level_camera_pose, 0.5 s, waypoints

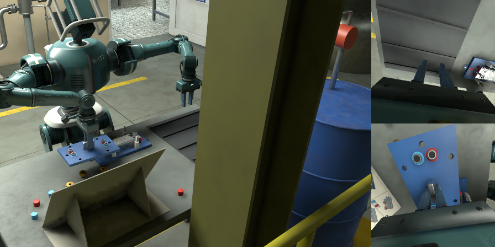R -345 920 1376, 0 100 -1, -59 1 81, 12. L 57 873 1703, 0 100 1, -78 0 -63, 30. Base. Camera 1041, 3 50 87, 100 -6 0
R414730594500600499441501581012 L514718676500600501422500437030 B500500500

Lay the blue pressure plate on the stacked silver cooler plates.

R432725638501600499438501578000 L514718676499600500422500437030
